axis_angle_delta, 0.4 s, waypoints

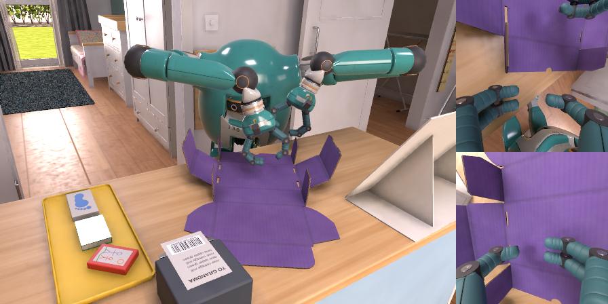R 523 49 844, 15 35 -92, -3 -93 -36, 34, tips 0 -27 130, 12 25 131, -12 25 131. L 359 105 871, 8 -42 -90, -5 -91 42, 37, tips 0 28 130, 12 -26 131, -12 -26 131. Base. Camera 1376 -77 1269, -91 1 -42, 0 100 3

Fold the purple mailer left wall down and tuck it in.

right position: 0.1 0.0 -4.5; rotation: 0.93 -0.31 -0.21 0.1; gripper: 2.8; thumb: 0.0 0.4 0.0; index: 0.0 -0.4 0.0; middle: 0.0 -0.3 0.0
left position: 1.5 -0.1 -1.2; rotation: -0.12 0.03 0.99 0.5; gripper: 2.9; thumb: 0.0 -0.4 0.0; index: 0.0 0.4 0.0; middle: 0.0 0.4 0.0
base: 0.0 0.0 0.0
